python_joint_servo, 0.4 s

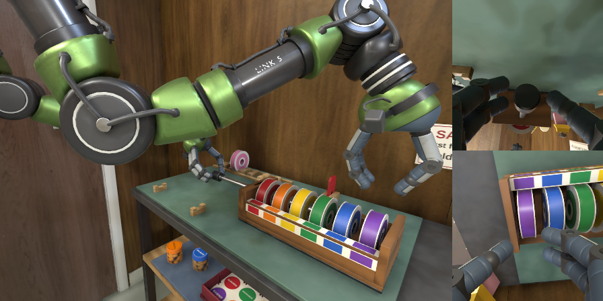R joints 52 18 100 -27 -87 -126, 388 -670 1026, 16 -4 -99, 31 95 2, 29, tips 0 -23 145, 12 23 147, -12 23 147. L joints -37 26 61 32 -35 -161, 525 -279 930, -22 -67 -71, 95 -31 0, 38, tips 0 28 146, 12 -27 147, -12 -27 147. Torso joints 727. Base. Camera -22 -604 1155, 86 45 -24, 46 -89 1
right.servo_j([0.907, 0.314, 1.737, -0.472, -1.519, -2.203])
right.gripper.move(0.029)
right.move_thumb(0.000, -0.023, 0.145)
right.move_index(0.012, 0.023, 0.147)
right.move_middle(-0.012, 0.023, 0.147)
left.servo_j([-0.654, 0.447, 1.063, 0.550, -0.611, -2.809])
left.gripper.move(0.038)
left.move_thumb(0.000, 0.028, 0.146)
left.move_index(0.012, -0.027, 0.147)
left.move_middle(-0.012, -0.027, 0.147)
torso.move(0.727)
base.move(0.000, 0.000, 0.000)

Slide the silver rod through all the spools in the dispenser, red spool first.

right.move_index(0.012, 0.022, 0.147)
right.move_middle(-0.012, 0.022, 0.147)
left.servo_j([-0.654, 0.447, 1.062, 0.551, -0.612, -2.810])
left.gripper.move(0.031)
left.move_thumb(0.000, 0.024, 0.146)
left.move_index(0.012, -0.023, 0.147)
left.move_middle(-0.012, -0.022, 0.147)
